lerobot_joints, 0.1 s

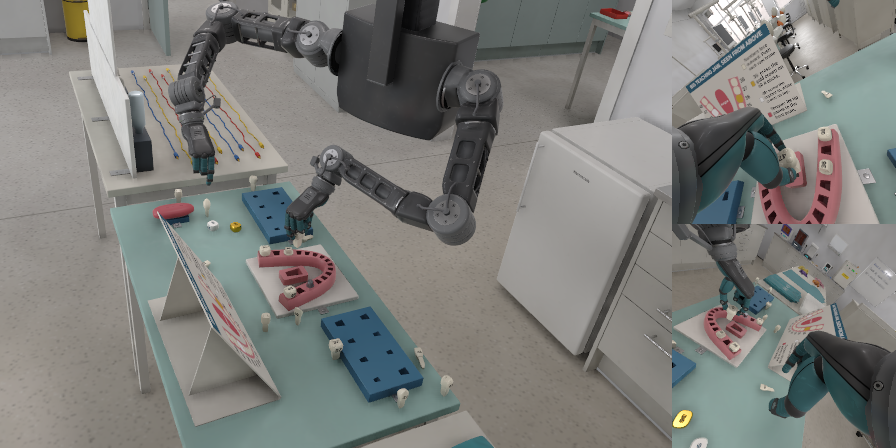R joints 39 89 -55 120 -75 45 138, 414 -318 240, 0 1 -100, 48 88 1, 29, tips 15 17 124, 15 77 125, 6 44 74, -10 40 66. L joints 48 20 -94 120 10 -92 87, 334 -56 135, -1 -1 -100, -98 19 0, 14, tips 15 -26 124, 15 -66 125, 7 -45 63, -10 -43 56. Torso joints 465. Base. Camera 1443 750 1082, -71 -44 -55, -58 81 9
{"right_j1.pos": 38.7, "right_j2.pos": 89.2, "right_j3.pos": -55.5, "right_j4.pos": 120.3, "right_j5.pos": -74.6, "right_j6.pos": 45.0, "right_j7.pos": 138.2, "right_grip.pos": 30, "right_thumb_x.pos": 15.2, "right_thumb_y.pos": 16.5, "right_thumb_z.pos": 124.3, "right_index_x.pos": 15.3, "right_index_y.pos": 76.7, "right_index_z.pos": 125.3, "right_middle_x.pos": 6.1, "right_middle_y.pos": 43.5, "right_middle_z.pos": 74.3, "right_ring_x.pos": -9.8, "right_ring_y.pos": 40.1, "right_ring_z.pos": 66.0, "left_j1.pos": 48.3, "left_j2.pos": 20.2, "left_j3.pos": -94.1, "left_j4.pos": 120.2, "left_j5.pos": 10.1, "left_j6.pos": -91.8, "left_j7.pos": 87.1, "left_grip.pos": 15, "left_thumb_x.pos": 14.7, "left_thumb_y.pos": -26.3, "left_thumb_z.pos": 124.4, "left_index_x.pos": 14.9, "left_index_y.pos": -65.8, "left_index_z.pos": 125.2, "left_middle_x.pos": 6.7, "left_middle_y.pos": -45.3, "left_middle_z.pos": 63.0, "left_ring_x.pos": -9.9, "left_ring_y.pos": -43.1, "left_ring_z.pos": 56.0, "t1.pos": 464.7, "forward.pos": 0.0, "left.pos": 0.0, "turn_left.pos": 0.0}

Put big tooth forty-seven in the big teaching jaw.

{"right_j1.pos": 38.6, "right_j2.pos": 89.1, "right_j3.pos": -55.5, "right_j4.pos": 120.3, "right_j5.pos": -74.6, "right_j6.pos": 44.9, "right_j7.pos": 138.2, "right_grip.pos": 30, "right_thumb_x.pos": 15.2, "right_thumb_y.pos": 17.0, "right_thumb_z.pos": 124.4, "right_index_x.pos": 15.3, "right_index_y.pos": 76.8, "right_index_z.pos": 125.3, "right_middle_x.pos": 6.1, "right_middle_y.pos": 43.6, "right_middle_z.pos": 74.6, "right_ring_x.pos": -9.8, "right_ring_y.pos": 40.1, "right_ring_z.pos": 65.3, "left_j1.pos": 45.7, "left_j2.pos": 17.2, "left_j3.pos": -90.2, "left_j4.pos": 115.7, "left_j5.pos": 9.6, "left_j6.pos": -104.0, "left_j7.pos": 99.7, "left_grip.pos": 0, "left_thumb_x.pos": 16.0, "left_thumb_y.pos": -37.6, "left_thumb_z.pos": 121.5, "left_index_x.pos": 16.5, "left_index_y.pos": -54.9, "left_index_z.pos": 122.3, "left_middle_x.pos": 6.7, "left_middle_y.pos": -44.5, "left_middle_z.pos": 63.7, "left_ring_x.pos": -9.8, "left_ring_y.pos": -42.4, "left_ring_z.pos": 55.6, "t1.pos": 464.9, "forward.pos": 0.0, "left.pos": 0.0, "turn_left.pos": 0.0}
